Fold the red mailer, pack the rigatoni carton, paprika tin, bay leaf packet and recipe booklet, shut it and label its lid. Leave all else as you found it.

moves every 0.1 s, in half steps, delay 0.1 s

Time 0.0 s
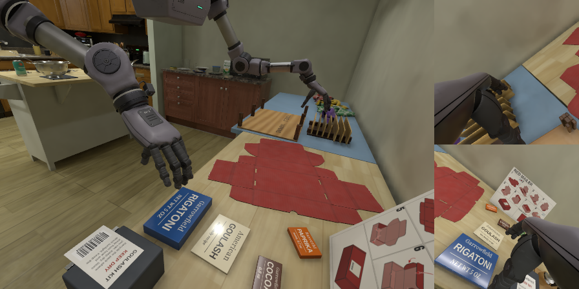C526 R476563343500600500589500454096t515488623i526605624m505606625r484606622l460602603e383478372 L635562510500600500411500546096t515512623i526395624m505394625r484394622l460398603e535516538

hold
R523502510498492496500t500503501i500497501m500496500r500496500l501497501 L483502485498508496500t500497501i500503501m500504500r500504500l501503501
R560504528497480490500t500507501i499493501m500493500r501493500l501495503 L455504461495522492500t500493501i499507501m500507500r501507500l501505503
R591506547495470486500t500510501i499490501m500490500r501491500l501493503 L432506445491532487500t500490501i499510501m500510500r501510500l501507503
R605504552493464483500t500510500i499490500m500490500r501490500l501495503 L424506438489536485500t500490500i499510500m500510500r501510500l501505503
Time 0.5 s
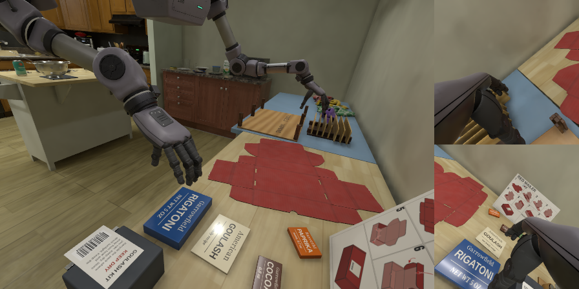C526 R483563346505600499593495462092t515493624i525599626m505601625r484600622l461598605e384487378 L630563504504600498416505554091t515507624i525401626m505399625r484399622l461402605e531518538

R607504550493462483500t500510500i499491500m500490500r501490500l501495502 L425506434489536485500t500490500i499509500m500511500r501510500l501505502
R603504548493464483500t500510500i499491500m500490500r501490500l501494502 L427506434489536487500t500490500i499509500m500511500r501510500l501506502
R603506548493464481500t500511500i499490500m500489500r501490500l502492502 L427506434487536487500t500489500i499510500m500511500r501510500l502508502
R605506548493464481500t500511500i499490500m500489500r501489500l502491501 L424508436487536485500t500489500i499510500m500510500r501511500l502509501
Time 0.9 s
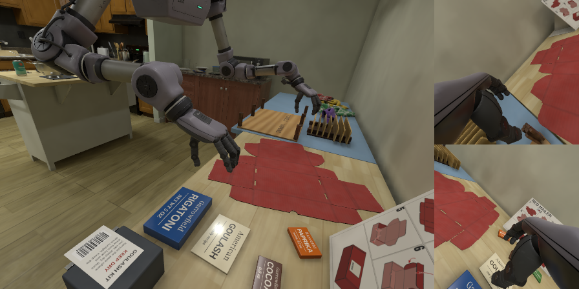C526 R505564357517599497598483487066t515506624i524587626m505587625r486587622l463590608e398511393 L615564491513599489433517572065t515494624i524413626m505414625r486413622l463410608e518524540

R605506548493464481500t500511500i499490500m500489500r501489500l502490501 L423508434487536485500t500489500i499510500m500510500r501511500l502510501
R601504545493464483500t500510500i499490500m500489500r501489500l502490500 L427506434489536487500t500490500i499510500m500510500r501511500l502509500
R603506548493464483500t500509500i499494500m500493500r500495500l502490500 L427506434489536487500t500491500i499506500r500505500l502510500
R603506546495464484500t500502500i499494500m500495500r500495500l501495500 L426506436489536485500t500498500i499506500m500505500r500505500l501506500
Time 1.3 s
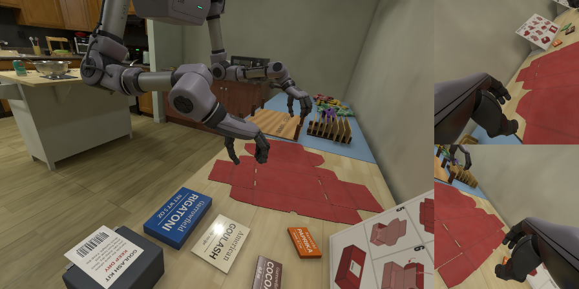C526 R528565367530595499595471514039t515520624i523574626m505573625r487573622l466577609e419523403 L600565477519596477456529585038t515480624i523426626m505427625r487427622l466423609e507527538

R601506545495464482500t500503500m500496500r500496500l501495500 L426508436489536485500t500497500i500504500m500504500r500504500l501505500
R601504545493464481500i500497499m500499499l501496500 L426508436487538487500i500503499m500501499l501504500
R603506546493464483500t501513497i499492498m500496499 L427508434487538487500t501486497i499508498m500503499
R605506548495466484500t500502500i500499500m500499500 L428508437489536487500t500498500i500501500m500501500
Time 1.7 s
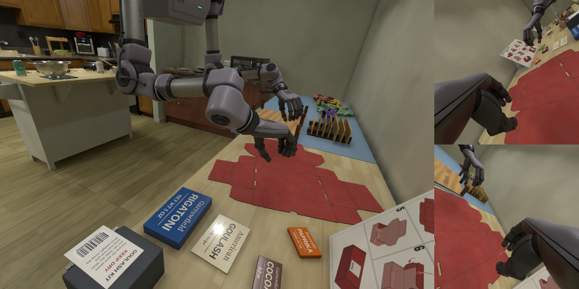C526 R549566377541591504583460538030t515524624i522568625m505569625r487569622l467570609e440527407 L585566464521591465482539590030t515476624i522432625m505431625r487431622l467430609e498529533

R605506546495464484500t500504499i500498500 L427508432489538485500t500495499i500502500m500501500
R603506544493464483500t499496502i500503501 L427506434489538485500t499505501i500497501m500500501
R605506544493464481500t500497500m500501500 L427506434489538487500
R605506546493464481500t500497500 L427508434489536487500
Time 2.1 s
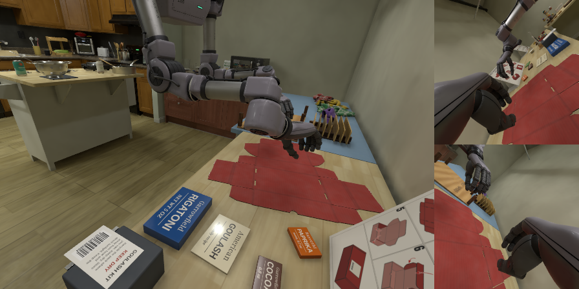C526 R574568388551585513563453562026t515526624i522567626m505568625r487569622l467569609e470520406 L568568448520585452513547588026t515473624i522433625m505432625r487431622l467431609e490530523

R580504536495474486500t500499500i500501500 L444506448491528489500i500499500
R541502519496486494500 L470504472494516496500
L490500493
R498502500
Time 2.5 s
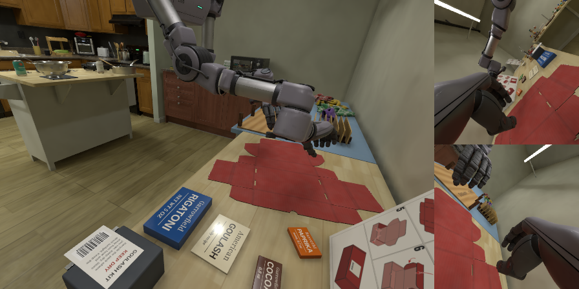C526 R585568393554582518551451570028t515525624i522568626m505569625r487569622l467569609e483513404 L560568441517582446526549583028t515475624i522432626m505432626r487431622l467431609e488529518

hold
hold
L500502500
R498510500e500508500 L500510500e500508500
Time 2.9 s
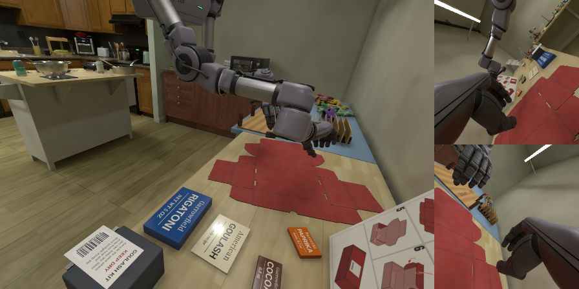C526 R585568393554582518551451570028t515525624i522568626m505569625r487569622l467569609e484513404 L560568441517582446526549583028t515475624i522432626m505432626r487431622l467431609e488529519

R498524500e500524500 L500524500e500524500
R500540500e500538498 L500538500e500538500
R500552500e504542496 L500550500e502544500
R500554498e504540496 L500554500e502546500
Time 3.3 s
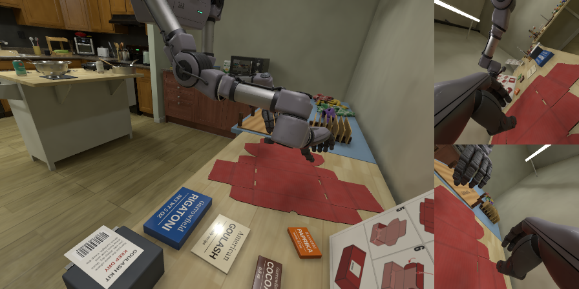C526 R585576393554582518552451570028t515525624i522568626m505569625r487569622l467569609e484519403 L560576441517582446526549583028t515475624i522432626m505432626r487431622l467431609e488536519

R500548498e502542498 L500548500e500544500
R500542500e500542500 L500544500e500544500
R500544502e500544500 L500544500e500544500
R500546502e500544500 L500544500e500544500
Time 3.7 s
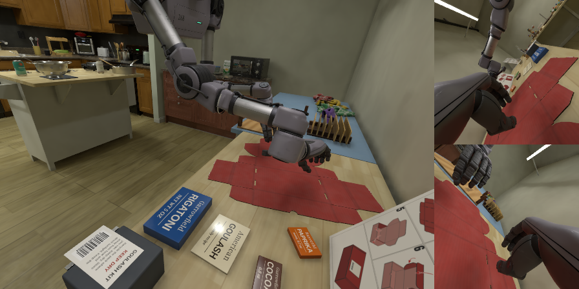C526 R585584393554582518552451570028t515525624i522568626m505569625r487569622l467569609e484525403 L560584441517582446526549583028t515475624i522432626m505432626r487431622l467431609e488542519

R500544500e500544500 L500542500e500544500
R500536500e498546502 L500538500e498544500
R500526500e494546504 L500526500e498540500
hold
